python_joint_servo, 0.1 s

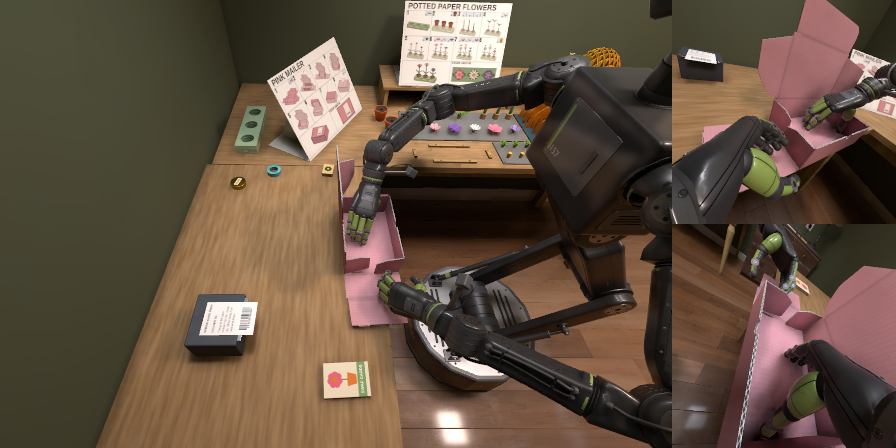R joints 58 31 -75 82 83 -49 -32, 507 -48 795, 3 3 -100, 30 95 4, 96, tips 14 -12 123, 21 106 124, 4 106 125, -12 107 122, -28 103 103. L joints 21 59 -49 104 106 -21 8, 434 146 829, -9 -81 -58, -99 15 -5, 47, tips 15 -16 124, 21 -78 125, 4 -78 125, -13 -78 122, -28 -80 109. Torso joints 407. Base. Camera 619 548 1533, -2 -63 -77, -100 0 2
right.servo_j([1.019, 0.540, -1.303, 1.435, 1.440, -0.861, -0.554])
right.gripper.move(0.096)
right.move_thumb(0.014, -0.012, 0.123)
right.move_index(0.021, 0.106, 0.124)
right.move_middle(0.004, 0.106, 0.125)
right.move_ring(-0.012, 0.107, 0.122)
right.move_little(-0.028, 0.103, 0.103)
left.servo_j([0.373, 1.026, -0.851, 1.810, 1.850, -0.368, 0.133])
left.gripper.move(0.047)
left.move_thumb(0.015, -0.016, 0.124)
left.move_index(0.021, -0.078, 0.125)
left.move_middle(0.004, -0.078, 0.125)
left.move_ring(-0.013, -0.078, 0.122)
left.move_little(-0.028, -0.080, 0.109)
torso.move(0.407)
base.move(0.000, 0.000, 0.000)

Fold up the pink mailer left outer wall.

right.servo_j([1.016, 0.519, -1.325, 1.401, 1.421, -0.873, -0.541])
right.move_thumb(0.016, -0.007, 0.125)
right.move_middle(0.000, 0.110, 0.126)
right.move_little(-0.028, 0.105, 0.102)
left.servo_j([0.427, 0.989, -0.948, 1.834, 1.686, -0.279, 0.326])
left.gripper.move(0.034)
left.move_thumb(0.015, -0.023, 0.124)
left.move_index(0.021, -0.070, 0.125)
left.move_middle(0.004, -0.070, 0.125)
left.move_ring(-0.013, -0.070, 0.122)
left.move_little(-0.028, -0.072, 0.109)
